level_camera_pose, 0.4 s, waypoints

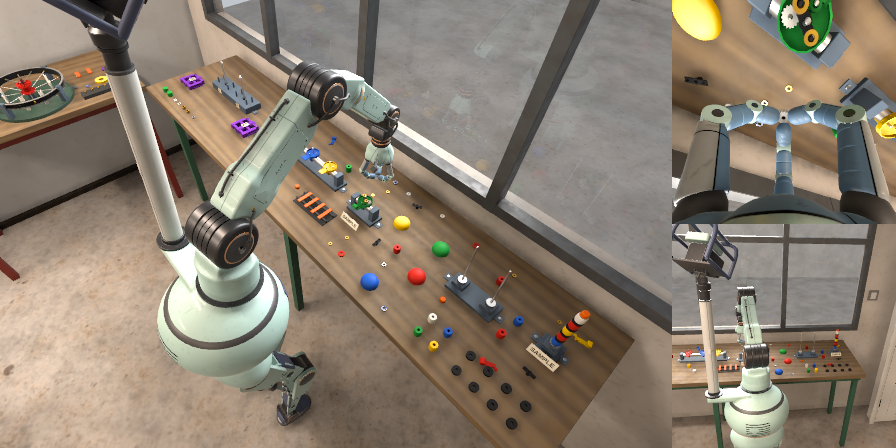R 145 920 986, 1 100 1, -69 0 72, 11, tips 0 -14 132, 12 7 132, -11 6 132. Base. Camera 1021, 0 76 64, 100 0 0
R536730497501600501431500572011t500500500i500500500m500500500 B500500500

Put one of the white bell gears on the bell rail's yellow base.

R511727511500600501419499559000t500503498i498497498m501499500
